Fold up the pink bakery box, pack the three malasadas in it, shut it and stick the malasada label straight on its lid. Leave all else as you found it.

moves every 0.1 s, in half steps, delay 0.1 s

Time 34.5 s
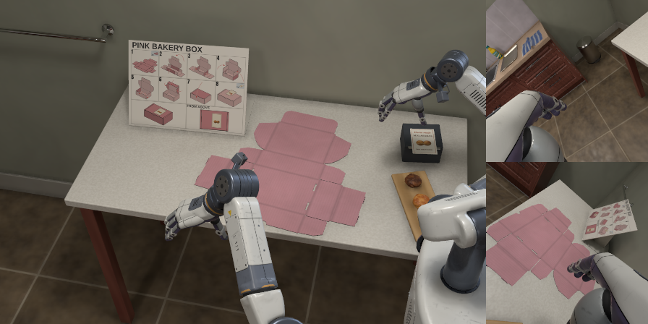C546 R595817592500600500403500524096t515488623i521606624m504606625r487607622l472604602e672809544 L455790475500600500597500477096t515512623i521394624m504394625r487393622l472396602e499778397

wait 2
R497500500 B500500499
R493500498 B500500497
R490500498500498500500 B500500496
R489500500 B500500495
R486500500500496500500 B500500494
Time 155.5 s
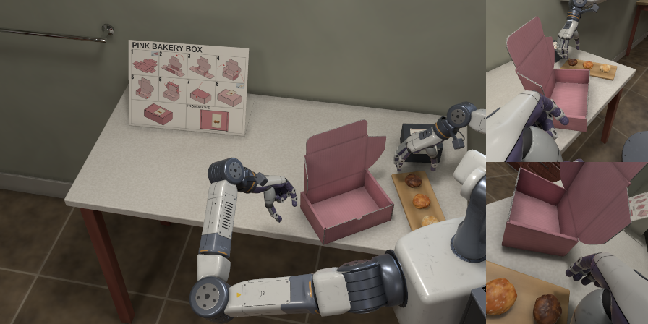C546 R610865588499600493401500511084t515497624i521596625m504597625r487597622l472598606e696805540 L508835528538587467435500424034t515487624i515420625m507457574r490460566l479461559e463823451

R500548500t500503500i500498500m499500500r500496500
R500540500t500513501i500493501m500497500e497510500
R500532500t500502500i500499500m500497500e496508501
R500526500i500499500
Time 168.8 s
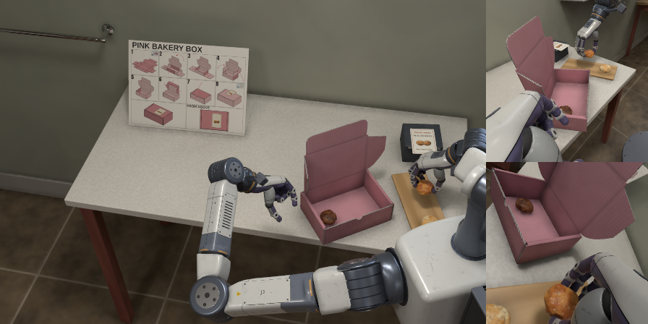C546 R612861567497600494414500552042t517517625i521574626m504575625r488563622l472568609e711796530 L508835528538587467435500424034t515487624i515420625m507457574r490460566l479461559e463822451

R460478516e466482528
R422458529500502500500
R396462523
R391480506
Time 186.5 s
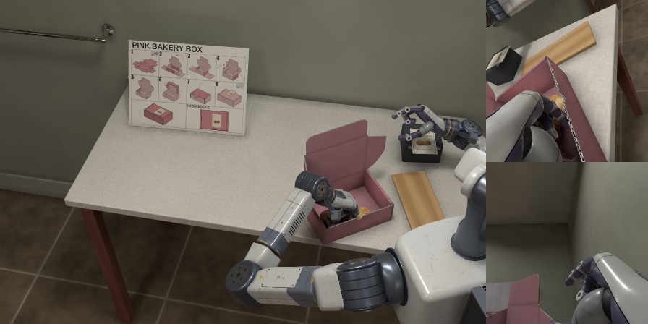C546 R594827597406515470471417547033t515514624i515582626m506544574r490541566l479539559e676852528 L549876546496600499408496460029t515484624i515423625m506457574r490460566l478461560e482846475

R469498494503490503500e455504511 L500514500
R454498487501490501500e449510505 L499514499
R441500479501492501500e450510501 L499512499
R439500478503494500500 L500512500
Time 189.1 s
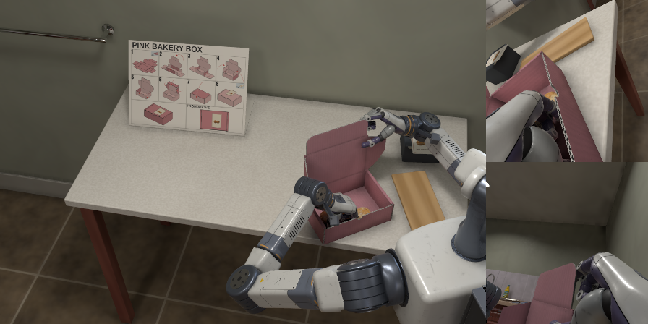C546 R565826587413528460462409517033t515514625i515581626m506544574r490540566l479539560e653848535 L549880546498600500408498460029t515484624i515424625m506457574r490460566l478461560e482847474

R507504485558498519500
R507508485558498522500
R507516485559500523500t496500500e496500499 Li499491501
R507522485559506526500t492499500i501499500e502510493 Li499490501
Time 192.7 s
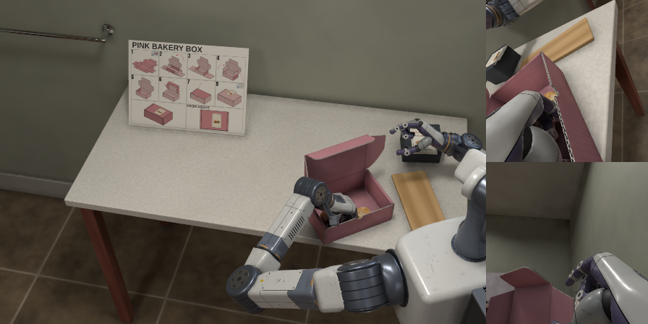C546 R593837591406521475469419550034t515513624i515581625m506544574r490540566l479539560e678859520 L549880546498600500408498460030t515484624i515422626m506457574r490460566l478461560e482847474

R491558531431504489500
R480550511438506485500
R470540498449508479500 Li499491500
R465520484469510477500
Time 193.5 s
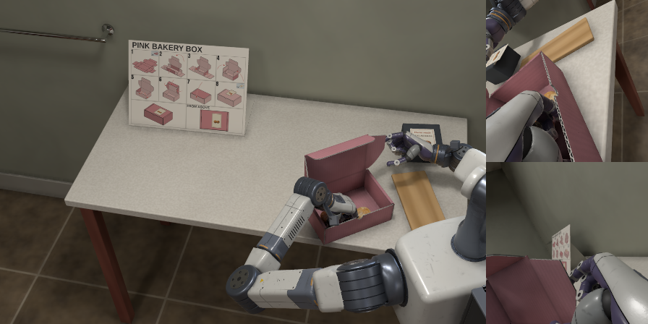C546 R586849589407524473466467588034t515513624i515581625m506544574r490540566l479539560e690853520 L549880546498600500408498460030t515484624i515422625m506457574r490460566l478461560e482847474

R502504442498516507500
R485504445496522507500
R470500446493526504500i501496500
R458494451490528501500e529448530
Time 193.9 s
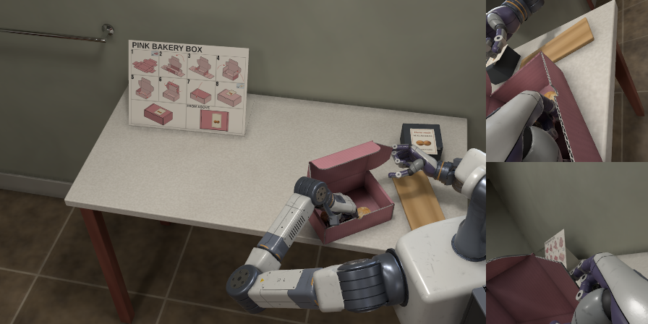C546 R585849578403520486480467592035t515513624i514584625m506544574r490540566l479539560e699854511 L550880546498600500408498460030t515484624i515422625m506457574r490460566l478461560e482847474

R457494461487530498500i501494500e518428558
R452496471485534496500i501494500e489440566 Li500491501
R445496478485538496500i502494500e455476560
R438498482485538496500i502494500e429508550
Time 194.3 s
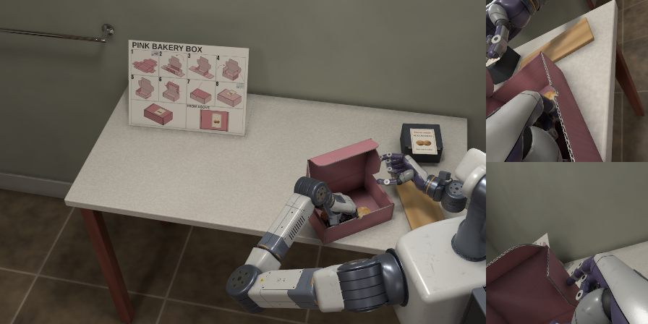C546 R577848571402520508503477597035t515513624i514583625m506544574r490540566l479539560e703843520 L550880546498600500408498460030t515484624i515422625m506457574r490460566l478461560e482847474

R436498492485534496500i502493500
R448500501489524497500
R465500504493514498500
Ri500499500
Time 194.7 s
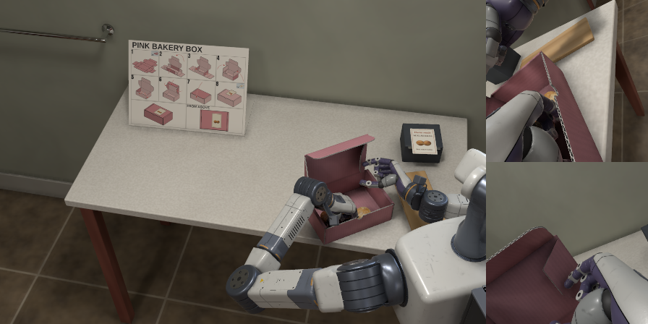C546 R567847570407523527524485596031t515513624i516576625m506544574r490540566l479539560e688846528 L549880546498600500408498460030t515484624i515422625m506457574r490460566l478461560e482847474

R500500506500496500500i500501500
R520504506506484500500i500502501 Li500492500
R547506508513466502500i500503501
R563506514517456503500
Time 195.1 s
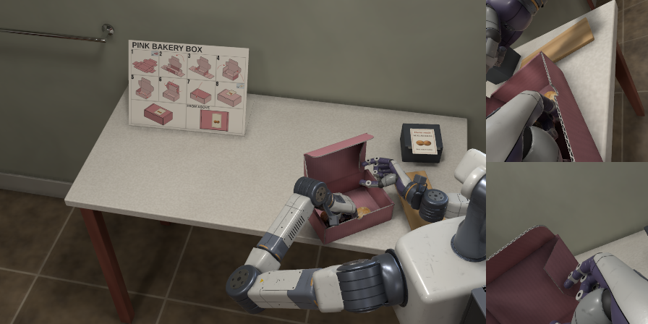C546 R568847570405523522518483597032t515513624i516577626m506544574r490540566l479539560e689845528 L549880546498600500408498460030t515484624i515421625m506457574r490460566l478461560e482847474

R565506521518456504500i499503500 Li500493501
R553508526517460503500i499503500e539532437
R541508533514466503500 Li500493501
R536510537511474503500
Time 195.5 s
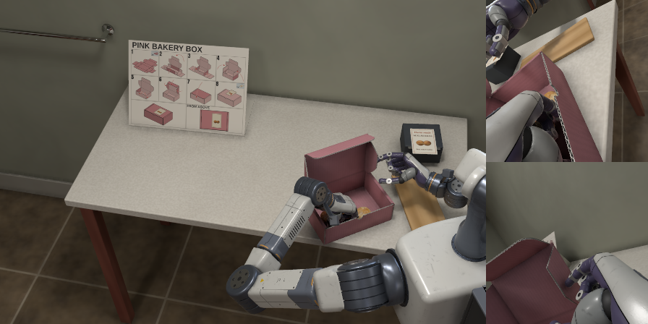C546 R580848573402519495490471595033t515513624i515580626m506544574r490540566l479539560e703844518 L549880546498600500408498460030t515484624i515422625m506457574r490460566l478461560e482847474

R526510527507484502500i500500499e468568453
R514506514e481534477
hold
hold
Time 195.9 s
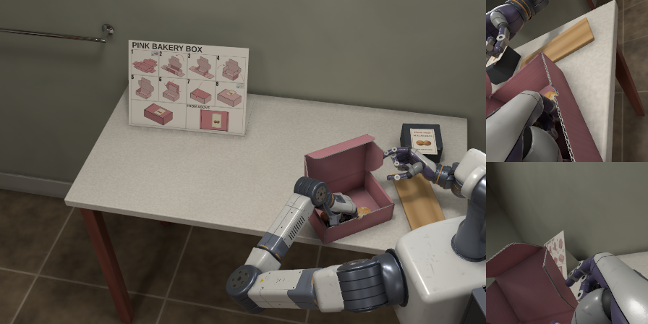C546 R585849577403519486481467592033t515513624i515580625m506544574r490540566l479539560e698857509 L549880546498600500408498460030t515484624i515422625m506457574r490460566l478461560e482847474

R501488513490498490500 L500490497t500503500i500490500
R505476523482496481500e550382580 L499458496496498504500
R514470534478496477500e547358583 L497432497499496501500t500502500i500498500
R514468531478494477500e527370568 L493416493501496499500i500505500
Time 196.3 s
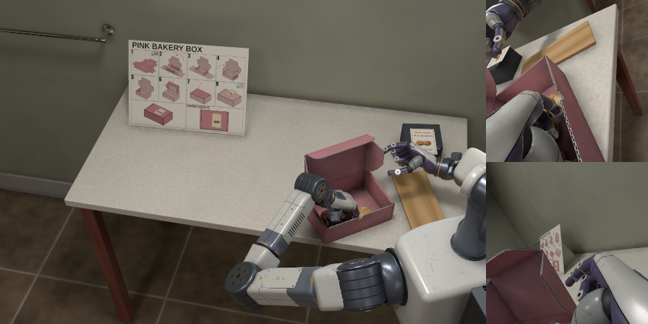C546 R586847580405526483476476594034t515513624i515581625m506544574r490540566l479539560e704845517 L549874546497600498409497459037t515486624i515413626m506457574r490460566l478461560e482846475

R515464536479494476500e512386555 L490402490501496496500i500506500
R508470534489492480500 L476404487502494490500i500504500
R501478530502488487500 L458416485502492484500
R494486525518476493500 L428426478500490472500
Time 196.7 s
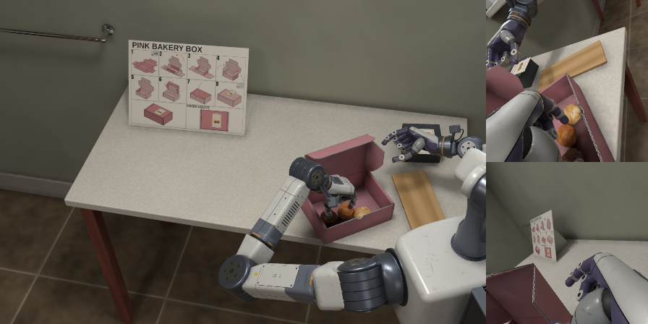C546 R588840586411537474469491595034t515513624i515581625m506544574r490540566l479539560e707824528 L546855544502600500410502456034t515487624i515419626m506457574r490460566l478461560e478840476

R493488524534466498500 L401436470498488458500
R491492525547456502500 L387444470496488450500
R491494528555448505500 L390450476499488448500
R488496528559446506500 L414452497508488453500
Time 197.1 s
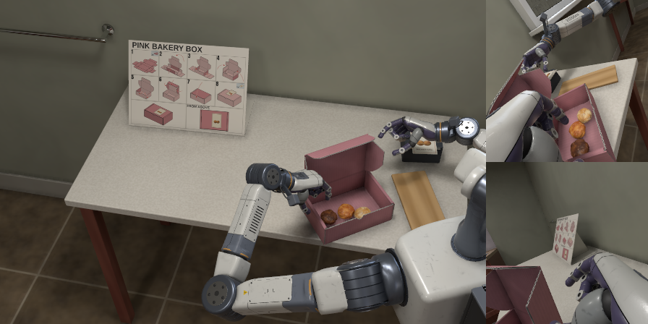C546 R587838591419546463446468578034t515513624i515581625m506544574r490540566l479539560e696834531 L527841538531595501419527448034t515487624i515419626m506457574r490460566l478461560e469834459

R487496527559446506500e403494547 L443454522519486465500
R484494521552452505500 L462454559540480481500
R484494515542462501500 L469454594564474494500
R482494507528474498500 L474460606569472502500
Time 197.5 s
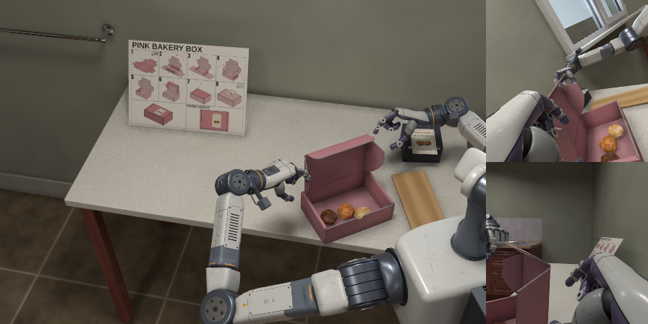C546 R585838596432559457427443537034t515513624i515581625m506544574r490540566l479539560e677835539 L516831546549584524433554449034t515487624i515419626m506457574r490460566l478461560e468835450

R482494501514486495500 L483472595561474508500e531544532
R475494494503492492500 L503484567541482508500e522530526
R469494488496494490500 L526496539e515518521
R462492484492494489500 L545508520e512512519
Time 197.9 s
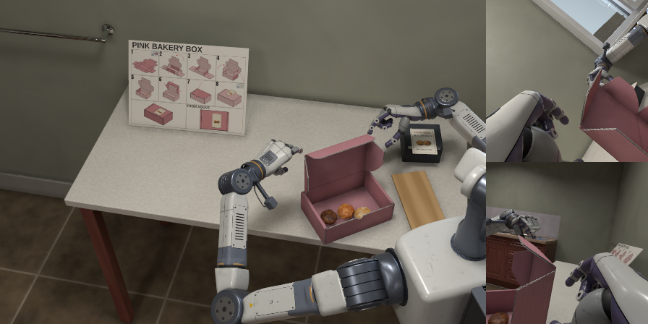C546 R580836596439566455421443523034t515513624i515581625m506544574r490540566l479539560e668831544 L514825565540570559438568462034t515487624i515419626m506457574r490460566l478461560e474844456

R458494480487494487500 L556516515e513512516
R469496485489496491500 L545514512e511510511
R486500494 L523506506
hold
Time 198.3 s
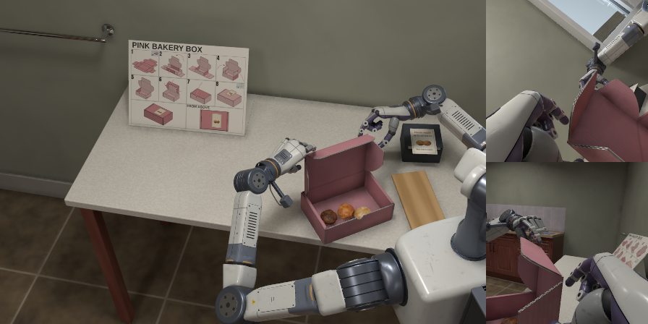C546 R573836592446566448417451524034t515513624i515581625m506544574r490540566l479539560e663828546 L524827568540570560438568462034t515487624i515419626m506457574r490460566l478461560e476846460

hold
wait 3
R501498499
hold
R501500499
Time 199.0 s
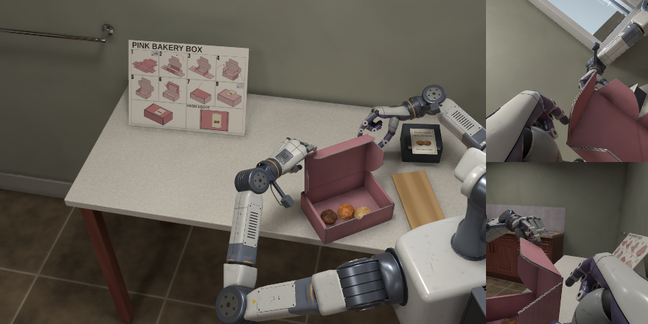C546 R573835592446566448417451525034t515513624i515581625m506544574r490540566l479539560e663828546 L524827568540570560438568462034t515487624i515419626m506457574r490460566l478461560e476846460

hold
hold
R500500497499502501500 L501508499509500497500
R502500493497506503500 L503516497514500495500
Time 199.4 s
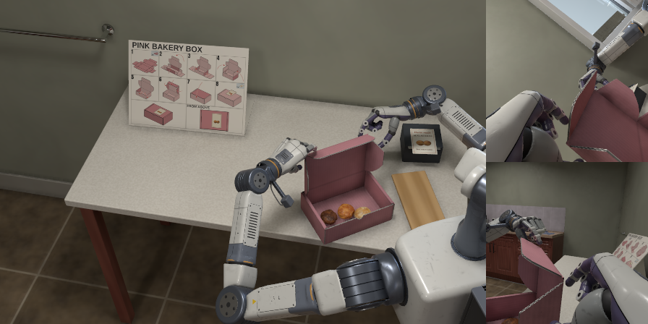C546 R573835592445566448417450525034t515513624i515581625m506544574r490540566l479539560e663828546 L524827568540569560438569462034t515487624i515419626m506457574r490460566l478461560e476846460

R503502489497508506500 L504518493517500492500
R504504487498508510500 L506516492517500489500
R504504485498510513500 L506516489516500487500
R504506482500510517500 L507516487513500485500
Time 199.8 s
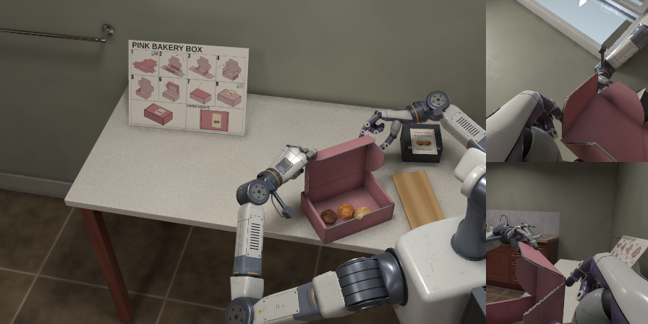C546 R574836590439562451421447530034t515513624i515581625m506544574r490540566l479539560e667832544 L525830566544559568443577471034t515487624i515418626m506457574r490460566l478461560e481854456

R506510477503514523500 L512516483513500479500i500502499
R506512475507518530500 L516516479512500475500
R506514472509522533500 L519518476510500473500i501504500
R506512469512522533500 L519516473509500477500t501495500i501506500l500500499
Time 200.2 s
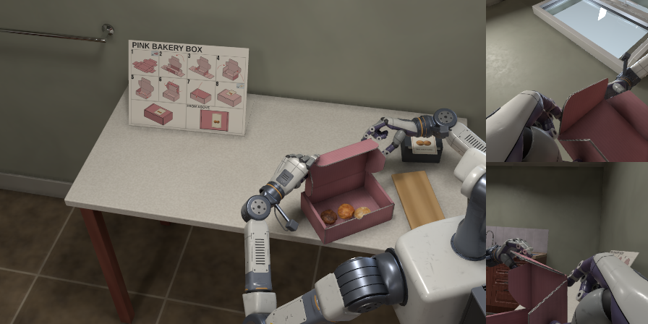C546 R574837585424552460435433536034t515513624i515581625m506544574r490540566l479539560e674842536 L527832563552544573456587479034t514486624i514418625m506457574r490460566l478461560e491863451

R506510472514518526500e521556447 L516516473507500485500t502489500i501512500m500500497r500500497l501500498
R507510473515514519500e516542456 L514516475504500490500t502485499i501515499l501500497
R507510476518508513500e509534463 L513516476506500494500t502491499i501511499m500500497r500500497
R506512477520506512500e502532467 L513518476507502499500m500500497r500500497l501500497
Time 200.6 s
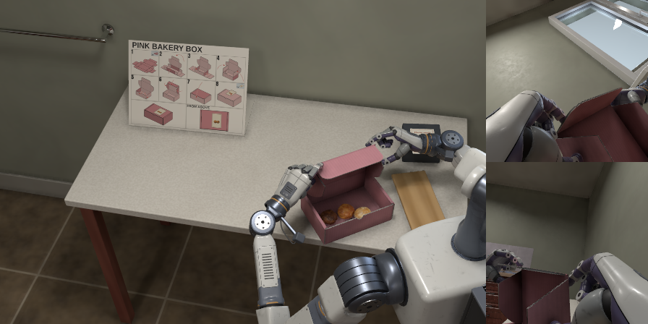C546 R576839580412542476452420535034t515513624i515581625m506544574r490540566l479539560e679854525 L530835557556535575465592483023t514477624i515422625m506456572r490460564l479461557e500871445

R505514479521502510500t501500501 L513520476508502503500t501501500i501506500m500500497r500500497
R506514480522500512500 L512522478510500504500t501503501i500504500m500500497r500500497l500500498
R506516480524498510500 L512524478510500504500t501504501i500503500m500500497r499499498l500499499
R506516480524498510500 L512526478511500506500t501504501i500503500m500500499r499499500e524510476
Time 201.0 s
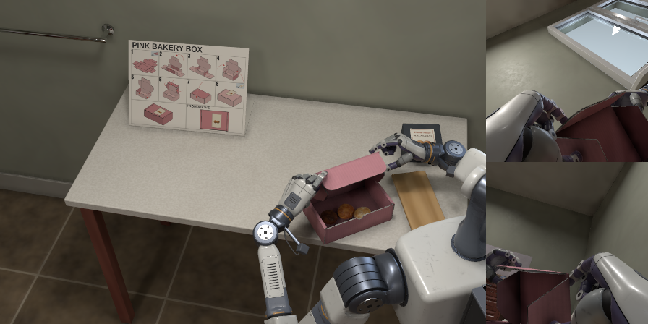C546 R577841576409538483459411522034t515513625i515581625m506544574r490540566l479539560e679860519 L533838552555530578464593490024t514478624i515421626m506456568r491460560l479461554e506874440

R506516483524496510500 L510526479510502507500m500500501l500499501
R507516485523496509500 L509524480510502507500t501502500i501504500m500500503r500500502l500500502
R507516485521496507500t500501499 L510524482510500507500t501502500i501504500m500500503r500500502
R506516486518498504500 L510522482508500506500i501504500m500500503r500500502l500501502
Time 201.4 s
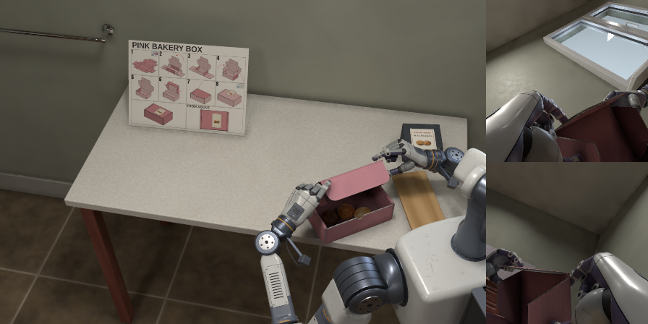C546 R579844572407535488464407505034t515513625i515581625m506544574r490540566l479539560e676864515 L534842547554526580460592497028t515481624i515419626m506456569r490459561l479460556e511876436

R506516486518498502500 L510520482506500509500i500504500r500500502
R507514487518498499500 L510516482501500513500
R509512489517498495500 L509514480498500516500i500503500m500500501l501500501
R507512487513498490500 L507510479497498517500r500500501
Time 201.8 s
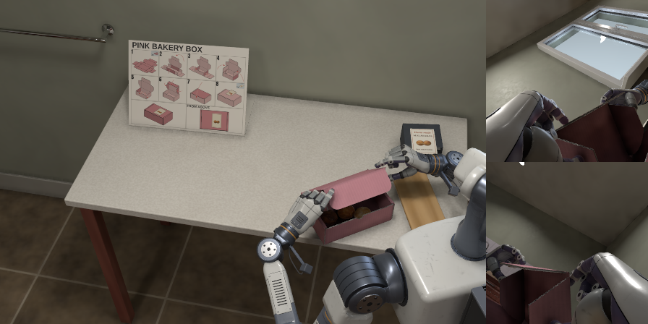C546 R580847569407535491465407492033t515514624i515581625m506544574r490540566l479539560e676866512 L536846543552527581454589500030t515483625i514419626m506457571r490459563l478461557e514877432

R509514486510498487500t500499500e527490502 L507510476496496518500m500500501
R509514486507500487500e528488500 L507508476496496518500
R509512486506500486500 L506504477494496517500
R507510490506500486500i501498501 L504500482491496517500i501502500
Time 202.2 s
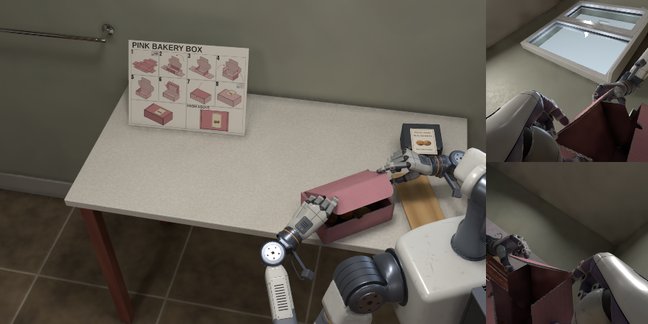C546 R582850567410544494457411486034t515513624i515582625m506544574r490540566l479539560e680865512 L537848538546535582443582496029t515483625i515421626m506457572r490460564l479461558e511875425

R504502499504500485500i501497501 L500492492490496515500t500503500i501500500
R501492504500500483500 L497484500490496513500t500504500i500498500m500500502r500500502l500500502
R497486511497498483500i501495500 L494470511489496508500
R494478517495498483500 L491458520487496507500e430464526
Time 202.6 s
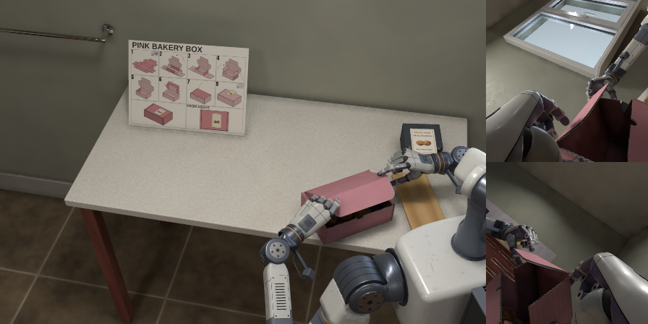C546 R583850567416554494447416484034t515513624i515582626m506544574r490540566l479539560e685861514 L537846537539546580435575489032t515485625i515421626m506457573r490460565l479461559e504870422

R491470525492500483500i500496500 L487446530486498505500
R491466528489500483500 L484444532484498504500
R494476520492500489500 L488460522490498501500
R498490507 L496484510
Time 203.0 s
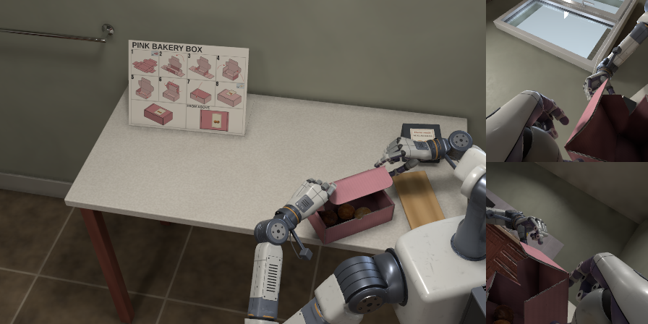C546 R581844571423563490438422489033t515513624i515579626m506544574r490540566l479539560e685854522 L534836543536555575432571480033t515486624i515420626m506457574r490459566l479461560e489862430

Ri500499499
hold
Ri500500499
Ri500501500
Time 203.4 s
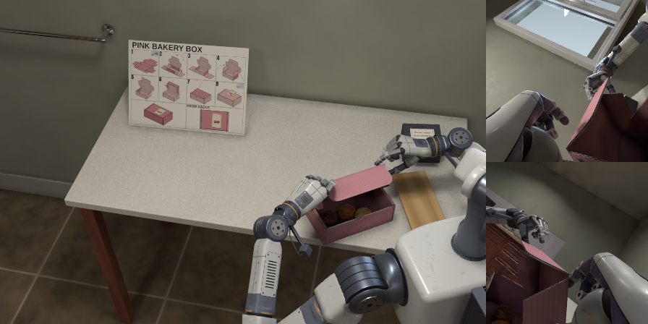C546 R581844572423564490437423489033t515513624i515578625m506544574r490540566l479539560e685853524 L534835543536555575433571479033t515486624i515420626m506457574r490459566l479461560e487860432

L500502500
Ri500501500
Ri500501500
hold
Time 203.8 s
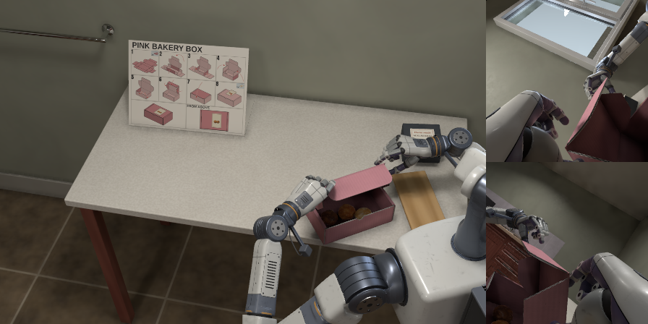C546 R581844572423563490437423489033t515513624i515580625m506544574r490540566l479539560e685853524 L534835543536555575433571480033t515486624i515420626m506457574r490459566l479461560e487860432

hold
R500490517i500501501 L486494494458504488500
R501478533 L472490488415510476500
R501470541 L459488490401512473500
R501474535i500499500 L458490494407512476500
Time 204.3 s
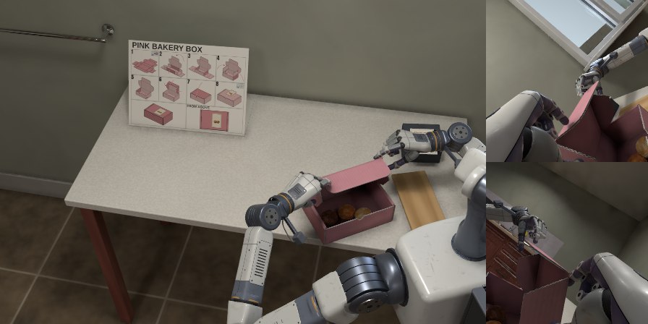C546 R582841576423563490438423489034t515513624i515581626m506544574r490540566l479539560e683851526 L531835540545575548439566456033t515486624i515420626m506457574r490459566l479461560e477851435

R503474523 L462490498421514482500
R504472510499502499500e505480514 L463492502435514485500
R504472496492510491500 L467498507453512489500
R506470483482518484500 L469502508472508494500
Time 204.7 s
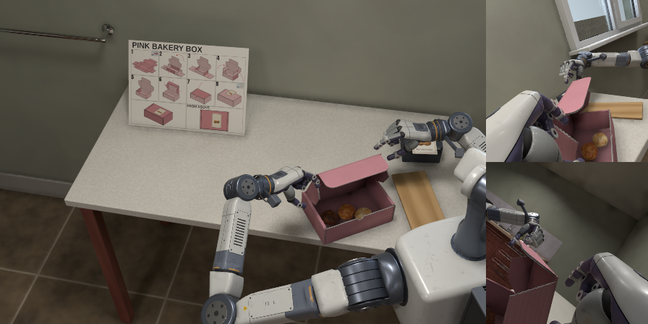C546 R582835580424564490437423491034t515513624i515580626m506544574r490540566l479539560e681848530 L523833539558581501440543432033t515486624i515419626m506457574r490459566l479461560e469837448

R506468469473528476500 L469512522493510501500
R508464462468534470500 L464526538511514506500
R506464460464538466500 L458544560525518509500
R503464460462540464500 L452560580534522512500
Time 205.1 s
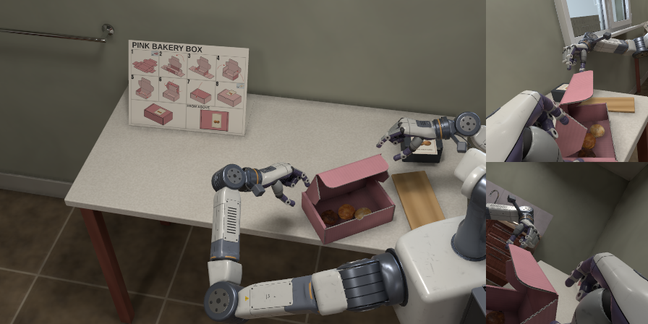C546 R584829573435576490424438519034t515513624i515580626m506544574r490540566l479539560e693838530 L516837544557582494434541437033t515486624i515420626m506457574r490459566l479461560e470837457

R499466465465538464500 L458568583534520515500
R496472470469532466500 L468572576528510515500
R490478476478526471500 L491578571520500514500
R483486483486516477500 L515584570511494517500e528514537
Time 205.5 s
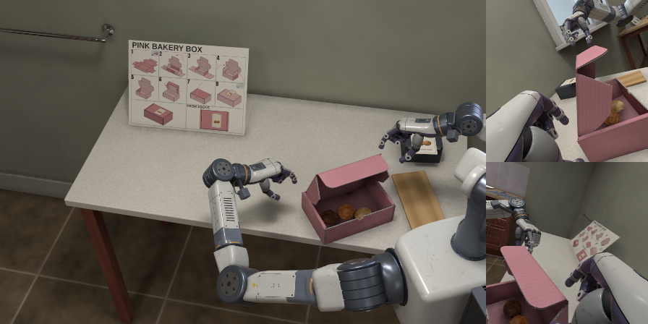C546 R584823566453587486421466550034t515513624i515580626m506544574r490540566l479539560e699821535 L508851561550587506424547454033t515486624i515420626m506457574r490459566l479461560e477841472

R461494482493508482500 L536576563505492517500
R435498479496504484500 L552564553504494513500
R418502473497502486500 L571548548501506501500
R417502475499500484500 L587534544496520493500
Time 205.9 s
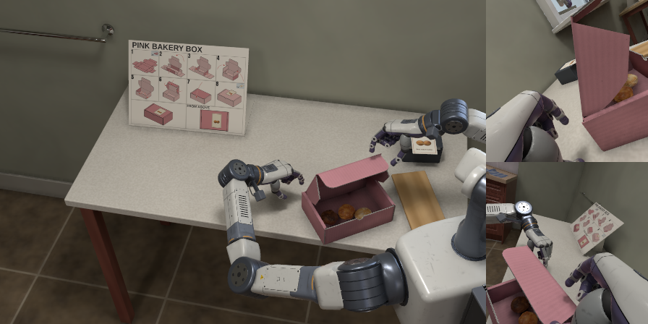C546 R575822562463592484421478557034t515513624i515580626m506544574r490540566l479539560e690815542 L516866573541590511422541453033t515486624i515420626m506457574r490459566l479461560e484845480

R432504482497500483500 L597524545495528489500
R453506492492502480500 L601520544493530487500
R466510502482502479500 L594516534496522490500
R470512507472502474500 L583510522
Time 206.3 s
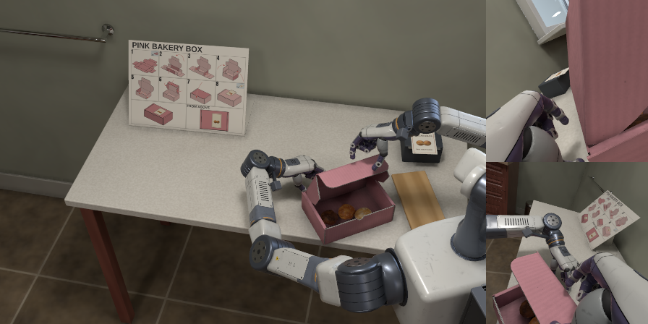C546 R562823559476595479419492558034t515513624i515580626m506544574r490540566l479539560e673811549 L536871582550587498418547467033t515486624i515420626m506457574r490459566l479461560e497844496

R469516511462502470500 L559506506
R472520514455502465500 L535504496
R477522517457502470500 L517502492
R484518518465500475500e436482501 L507502493
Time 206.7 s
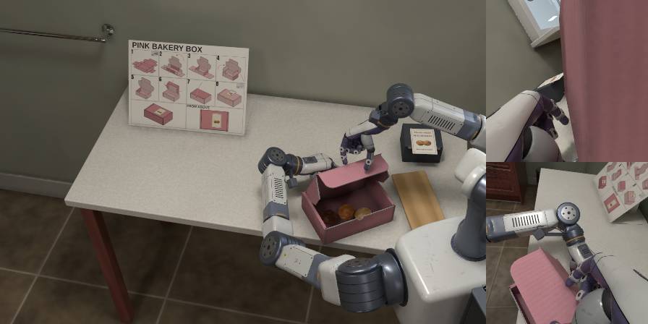C546 R557827561496588453422526556034t515513624i515580626m506544574r490540566l479539560e657806551 L547873583550586497417547469033t515486624i515420626m506457574r490459566l479461560e504846500

R494512511478500486500
R499504504 L501498499
hold
Ri500500499
